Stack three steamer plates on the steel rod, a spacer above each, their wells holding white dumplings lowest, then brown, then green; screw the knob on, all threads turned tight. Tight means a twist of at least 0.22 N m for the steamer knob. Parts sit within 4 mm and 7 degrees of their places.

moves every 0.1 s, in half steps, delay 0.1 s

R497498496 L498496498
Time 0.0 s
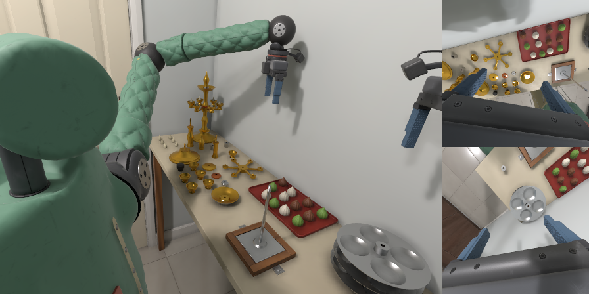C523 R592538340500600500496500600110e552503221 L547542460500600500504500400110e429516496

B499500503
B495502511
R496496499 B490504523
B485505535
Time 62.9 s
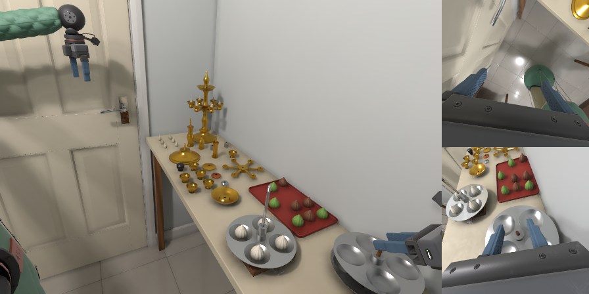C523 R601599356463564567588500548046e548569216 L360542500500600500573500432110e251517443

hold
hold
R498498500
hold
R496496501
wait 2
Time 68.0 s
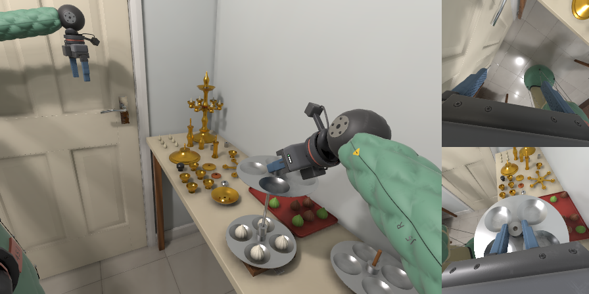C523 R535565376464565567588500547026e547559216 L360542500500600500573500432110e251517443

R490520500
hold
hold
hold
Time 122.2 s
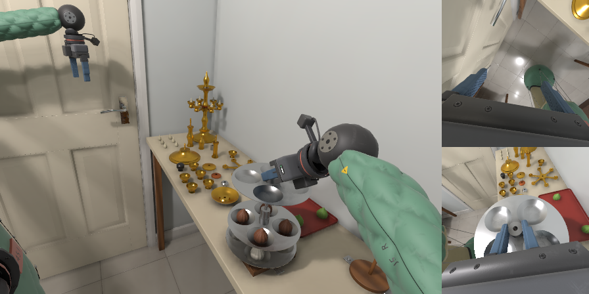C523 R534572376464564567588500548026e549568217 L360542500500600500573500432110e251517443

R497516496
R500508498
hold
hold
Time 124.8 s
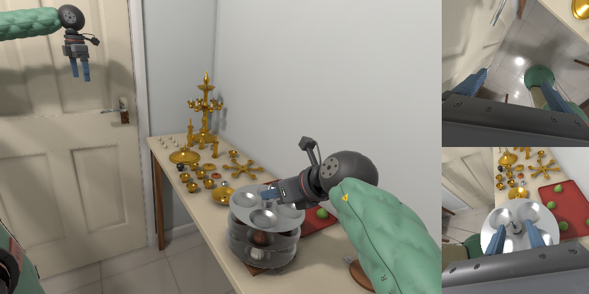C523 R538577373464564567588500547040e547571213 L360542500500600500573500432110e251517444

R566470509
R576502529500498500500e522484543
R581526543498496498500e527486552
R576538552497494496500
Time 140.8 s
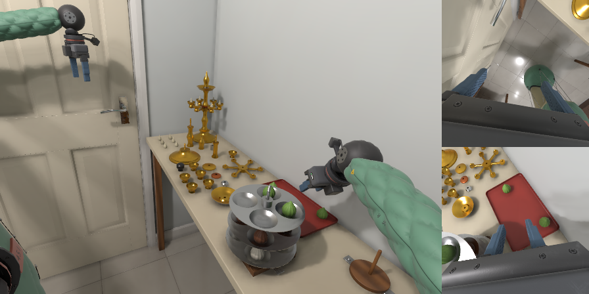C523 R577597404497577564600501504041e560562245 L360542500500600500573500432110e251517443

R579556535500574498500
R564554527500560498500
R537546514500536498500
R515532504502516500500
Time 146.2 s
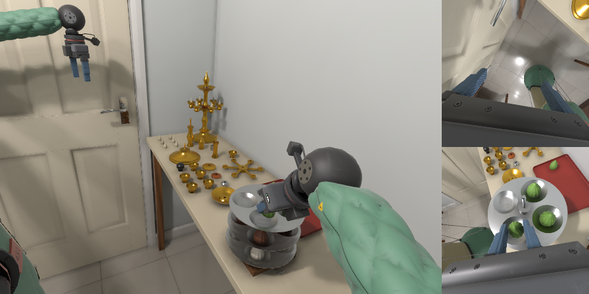C523 R530587363477577560593500536031e543571207 L360542500500600500573500432110e251517443

R496522499
R500512498
hold
hold
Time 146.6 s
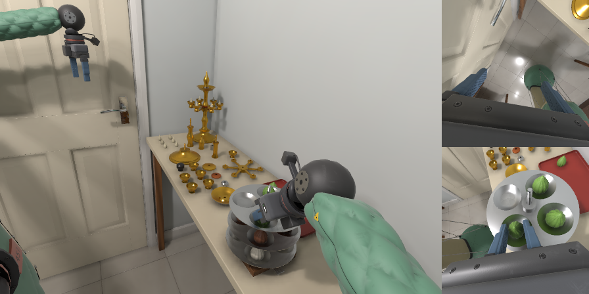C523 R530590363475577559592500538031e543572207 L360542500500600500573500432110e251517443

hold
R500496498500500500509
hold
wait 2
R499488496e500488502
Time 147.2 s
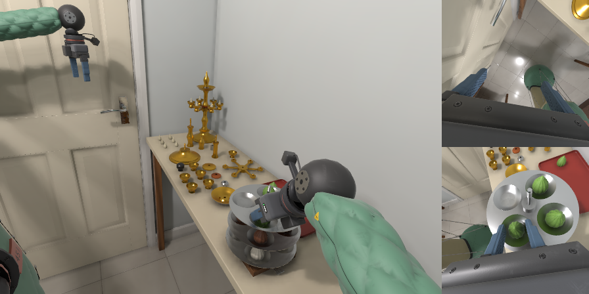C523 R530590363475577559592500538040e543572207 L360542500500600500573500432110e251517443

R502470489
R506444489
R511422494500498500500
R509428517500496500500
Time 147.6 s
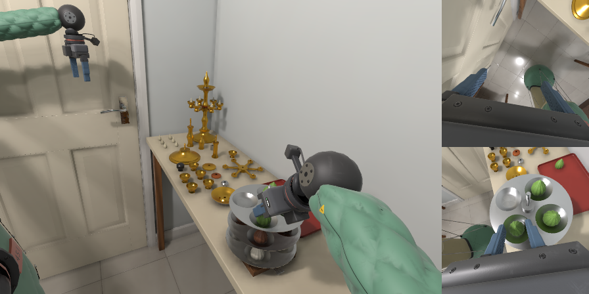C523 R531582361475577559592500538040e543569207 L360542500500600500573500432110e251517443

R509452551500494500500
R505480566500492500500
R501496555500494500500
R500504549502496500500
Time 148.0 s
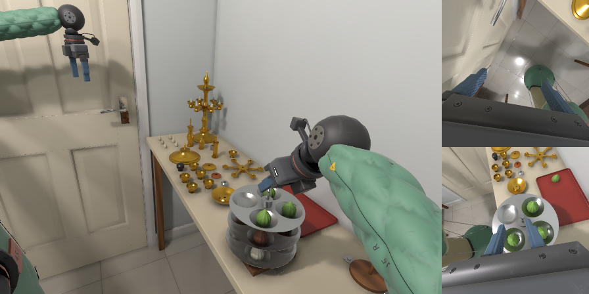C523 R533573372472577558590500543040e549562219 L360542500500600500573500432110e251517444

R503510562502494500500
R506518580500492500500e535472583
R511528596500492500500e535468597
R516534605500492500500e535474606
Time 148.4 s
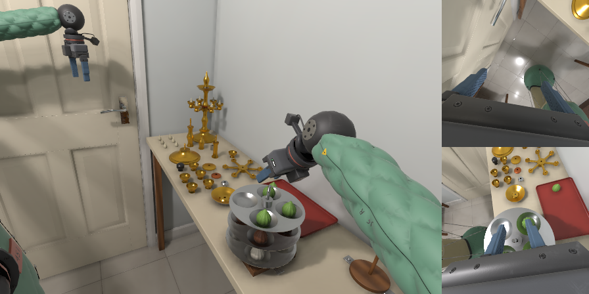C523 R534577387469577556588500547040e556557235 L360541499500600500573500432110e251517443

R522538604502494500500e531486606
R525542599502496498500e528496601
R529546594502496498500e524500601
R532548590502496500500e519502600
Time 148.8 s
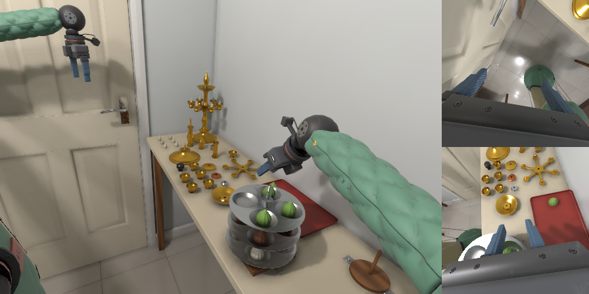C523 R539586409467577555586500551040e561555256 L360542500500600500573500432110e251517443

R538554589
R541556584500498500500
R543562582
R544562580
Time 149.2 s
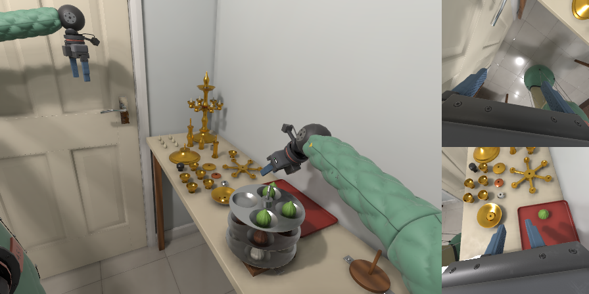C523 R547598429465577554584501554040e564558275 L360542500500600500573500432110e251517443

R544560578e505526588
R540552566e502522581
R529538548
R516520524
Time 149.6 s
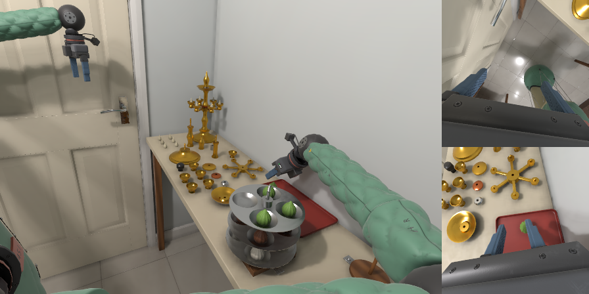C523 R556611445465577554584501554040e565562290 L360542500500600500573500432110e251518443

R508504509
hold
hold
hold
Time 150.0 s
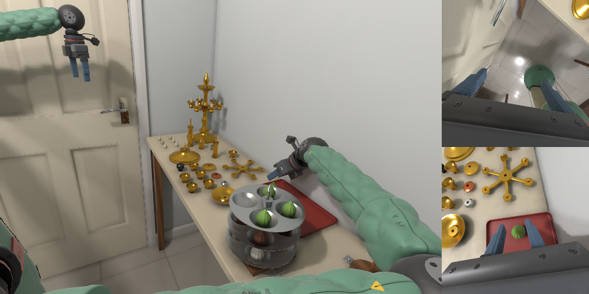C523 R557613447465577554584500554040e565563291 L360542500500600500573500432110e250518443

R499512496
R499526496
R501536496
R502538498
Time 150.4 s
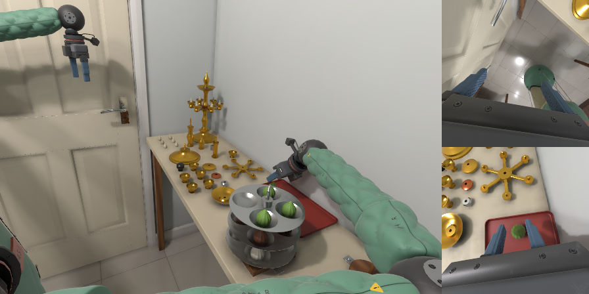C523 R557617447465577554584500554040e565565291 L360542500500600500573500432110e251518443

R500532498
R500520498
R499508496
hold
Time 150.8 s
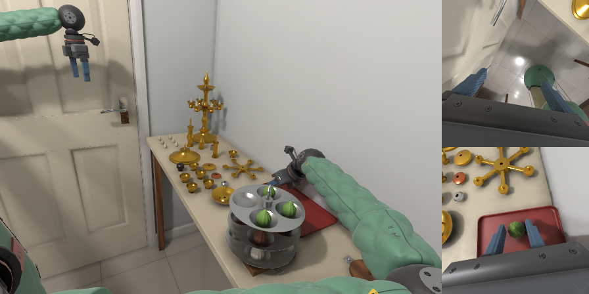C523 R557623447465577554585500553040e566568291 L360542500500600500573500432110e251518443

hold
hold
hold
R500498498502500500491
hold
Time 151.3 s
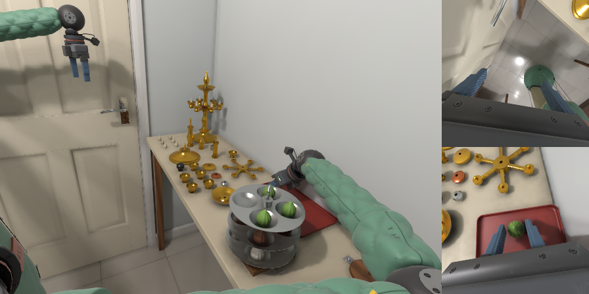C523 R557623447466576554585500553033e566568291 L360542500500600500573500432110e251518443

R500496498500500500500
hold
hold
hold
hold
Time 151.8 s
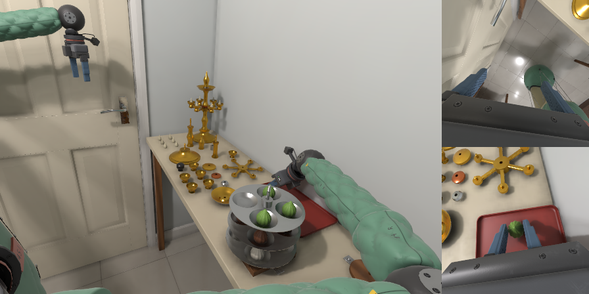C523 R557623447466577554585500553031e566568291 L360542500500600500573500432110e251518443

hold
R501496496
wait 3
R500478498
R499456496e498482511
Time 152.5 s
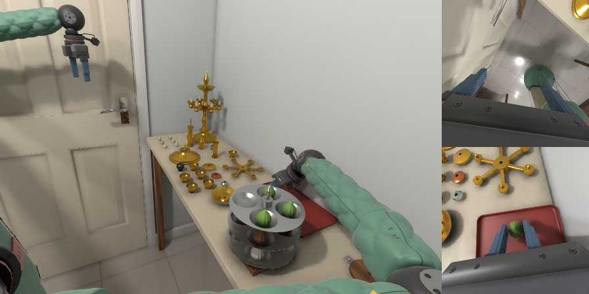C523 R557622447465577554585500553031e566568291 L360542500500600500573500432110e251518443

R497436492500502500500e497470505
R494424487500504500500
R485420472500512500500
R478428457500518500500
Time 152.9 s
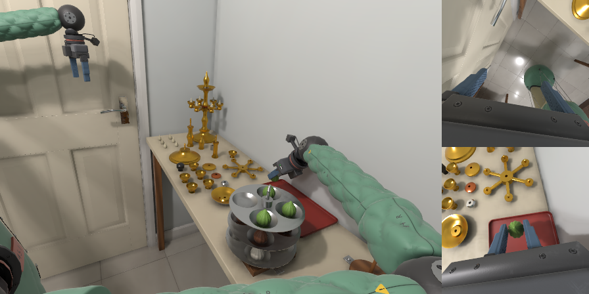C523 R555607444468577555587500550031e565560287 L360542500500600500573500432110e250518443

R477440451502518500500
R478458457500516500500
R481468461500516500500e495476468
R481472459500516500500e493476463
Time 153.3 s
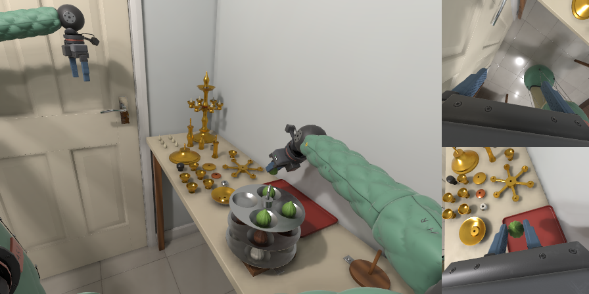C523 R551598435476577560592500538031e564553276 L360542500500600500573500432110e251517443

R472464444500520500500e491474449
R461458426500524500500e486472433
R454454413500524500500e483472424
R452460409500522500500
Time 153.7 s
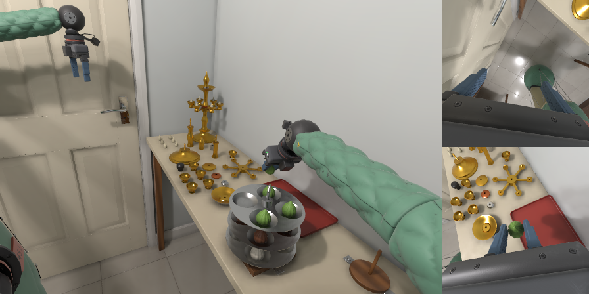C523 R543590421486577563598499522031e560547260 L360542500500600500573500432110e251518443

R452466409500520500500
R451474407500518502500
R451478407498514502500e481508424
R451484403498510500500e478512423
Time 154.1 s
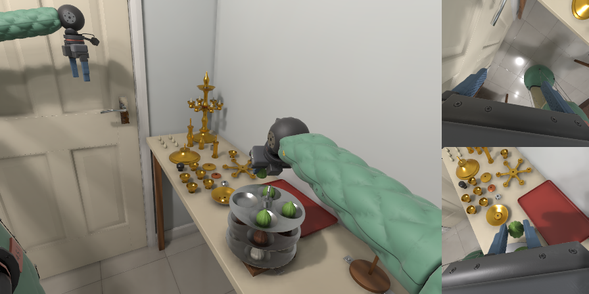C523 R533584401495576564600500508031e556547241 L360542500500600500573500432110e251517443

R454488409500506500500e477520429
R458494420500504500500
R467498439
R476502457
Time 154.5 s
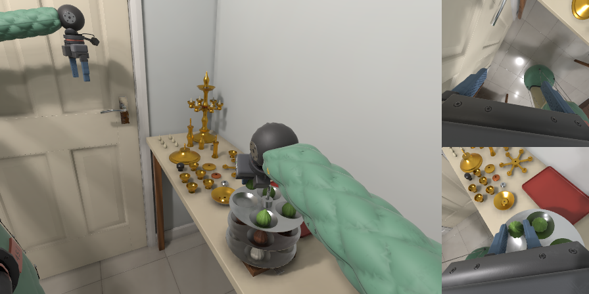C523 R524583385498576565600499505031e551553227 L360542500500600500573500432110e251517443

R485516470498500502500
R488530476
R494532487
R497524492
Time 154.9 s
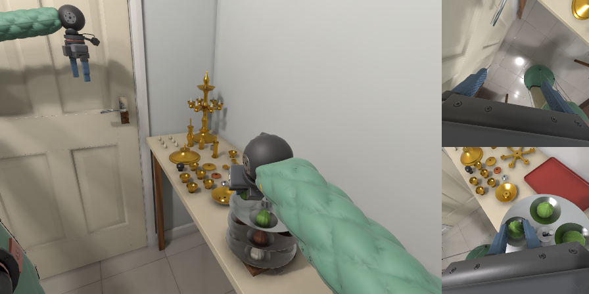C523 R521588380497577564600500504031e550557222 L360542500500600500573500432110e251517444

R499510496
R500502498
hold
hold
R500496498500500500508
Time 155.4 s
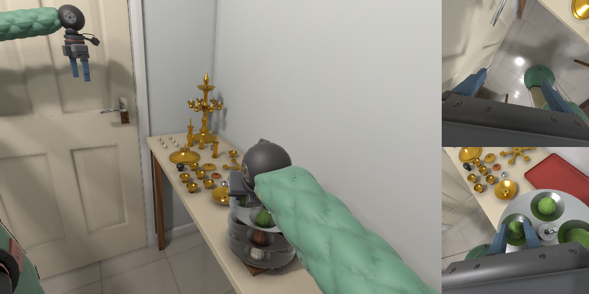C523 R521590380497577564600500504031e550558222 L360542500500600500573500432110e251517444

hold
hold
hold
R499496496
R500484486
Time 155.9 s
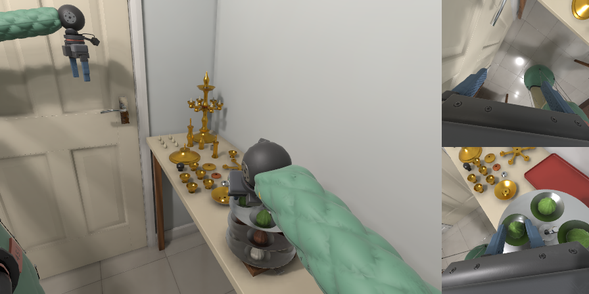C523 R521590380497577564600500505039e550557222 L360542500500600500573500432110e251517443

R500470478500498498500
R497464494496484499500e501480508
R492466524489466498500
R488478561483450497500
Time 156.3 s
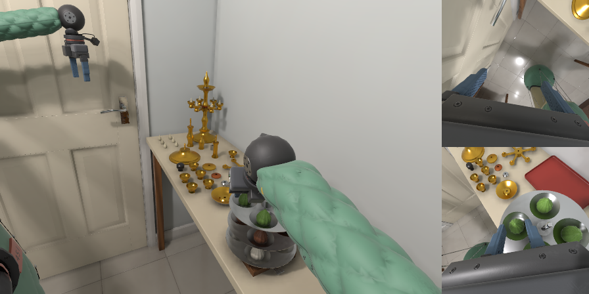C523 R521584379492578562599500513039e551554224 L360541499500600500573500432110e251517443

R485492588481438495500
R485500600480434491500
R485500602484432489500e530448673
R487500600485432486500e520454671
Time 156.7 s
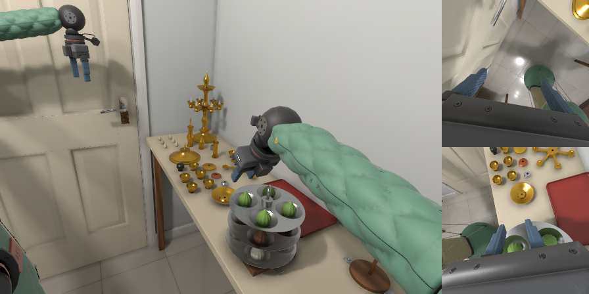C523 R518583398473587542584500555039e558542255 L360542500500600500573500432110e251517444

R487498600487432484500e510464677
R491500599489432484500e502476674
R493500601489432482500e492482674
R497500600492434479500e480484666
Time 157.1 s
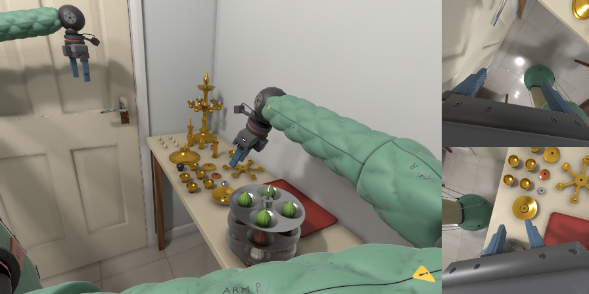C523 R516583420468593516546500589039e559535291 L360542500500600500573500432110e251517443

R497502602496434478500e473490657
R498498604498432478500e464494654
R498498604500432478500e457498650
R498498606504432477500e453500638
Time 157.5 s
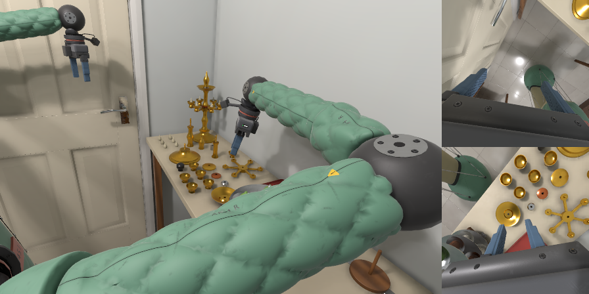C523 R515584443479598499497501600039e551533323 L360542500500600500573500432110e251517443

R498500608506432479500e449504629
R498502608509434480500e446508619
R497502610511438482500
R493504611513442483500
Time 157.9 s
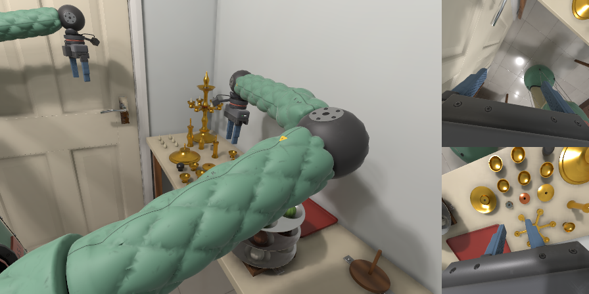C523 R514584467494600496450500586039e541533347 L360542500500600500573500432110e251517443

R490508607514446485500
R484512608514450487500
R480516609514456489500
R478520607513462492500e431532595
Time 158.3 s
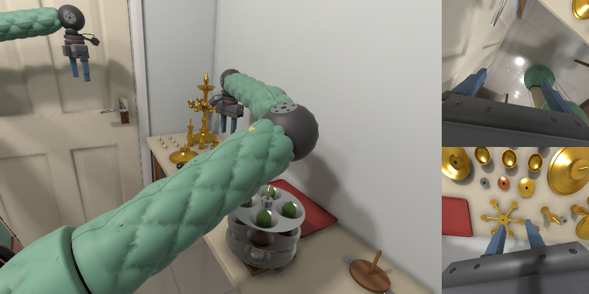C523 R511587491503600504421500561039e530538366 L360542500500600500573500432110e251517443

R476520606513466492500
R471524604511470494500
R468528599510476496500
R470526584508484497500
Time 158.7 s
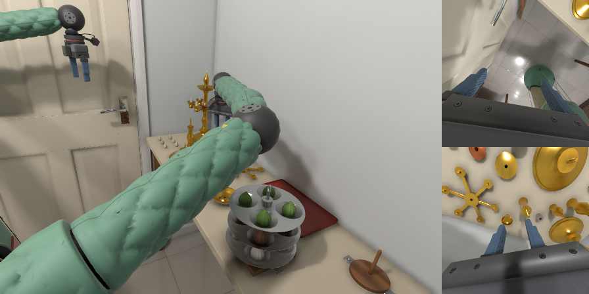C523 R505593514505599512408500540039e514545384 L360542500500600500573500432110e251517443

R475522567508490497500
R484516547506494497500
R488518535504496499500
R486536535504496499500
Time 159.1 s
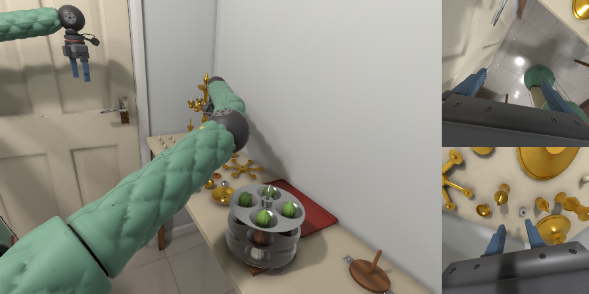C523 R499598529505599515405500532039e503551393 L360542500500600500573500432110e251517443

R482560538504496499500
R488562524
R495546509
R502520498
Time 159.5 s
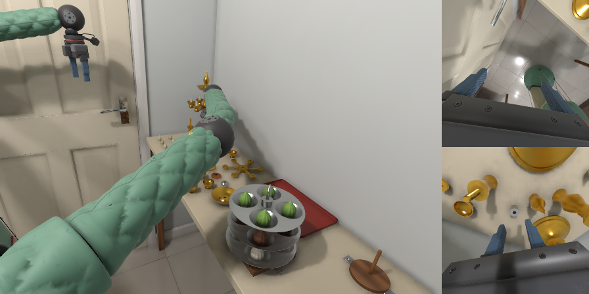C523 R497611536505599516405500530039e497559399 L360542500500600500573500432110e251517443

hold
R501496494
hold
R499502496
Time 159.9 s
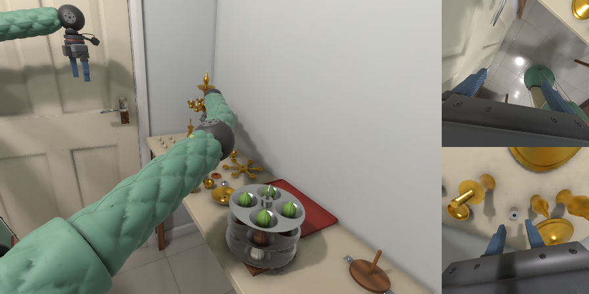C523 R497612535505598517405500530039e498559398 L360542500500600500573500432110e251517443

R499514496
R501530496
R501546496
R499552496
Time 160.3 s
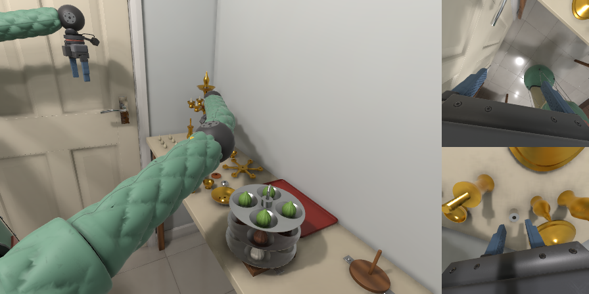C523 R497617535505598517405500530039e499562399 L360542500500600500573500432110e251517443

R499542496
R499526496
R499510496
R499500496
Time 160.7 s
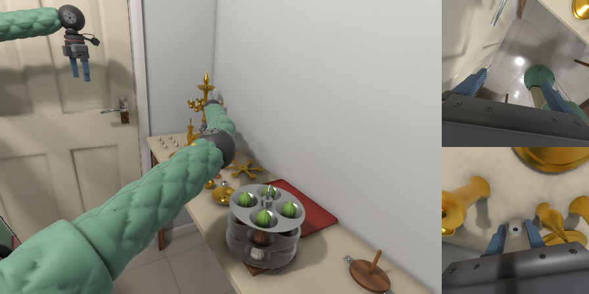C523 R497626536505598517405500530039e499566399 L360542500500600500573500432110e251517443

hold
hold
R499496496500500500461
hold
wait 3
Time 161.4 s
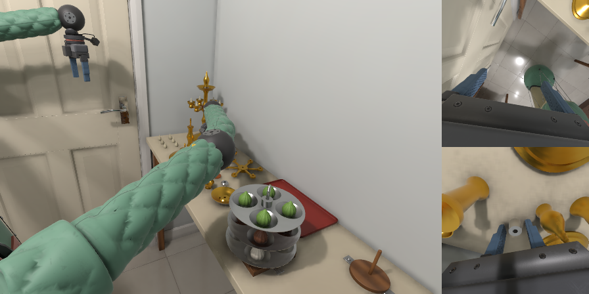C523 R497626536505599516405500530039e499566399 L360542500500600500573500432110e251517443

hold
hold
hold
R499486496
R499466496
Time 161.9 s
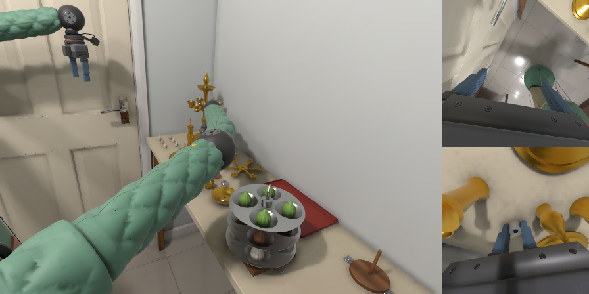C523 R497626536505599516405500530022e499566399 L360542500500600500573500432110e251517443

R501438494
R501410492
R502394479
R508392462e506448487
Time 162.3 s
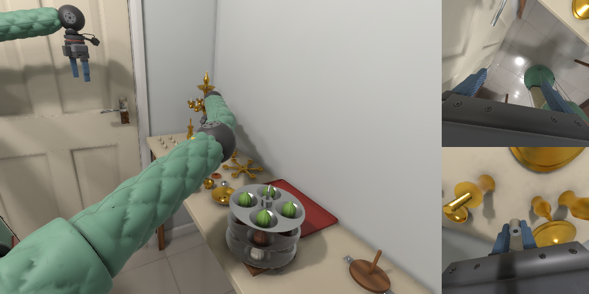C523 R497609534505598517405500530022e499557397 L360542500500600500573500432110e251517443

R514400443e531444468
R518410426
R521426413
R522436405
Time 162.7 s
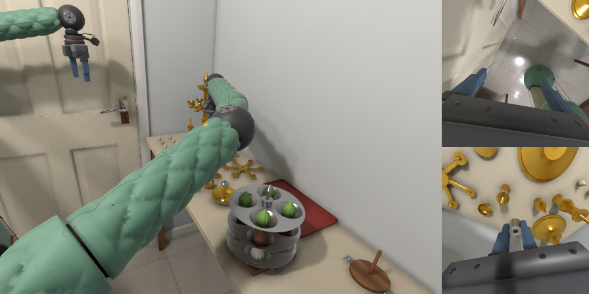C523 R500590520506598517405500531022e513543384 L360542500500600500573500432110e251517443

R523444401
R523454397
R524460394
R526464392
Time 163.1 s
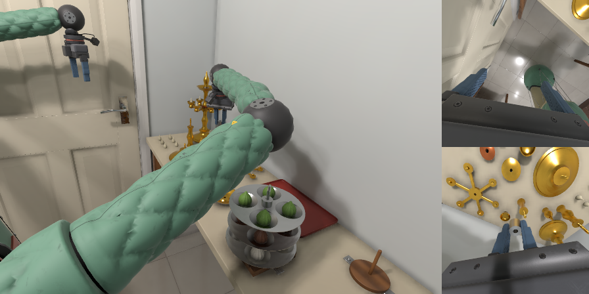C523 R505580499506598517405500530022e529535365 L360542500500600500573500432110e251517443

R526468390e553482420
R527472388e550484416
R527474388e547490419
R526478390e544496417
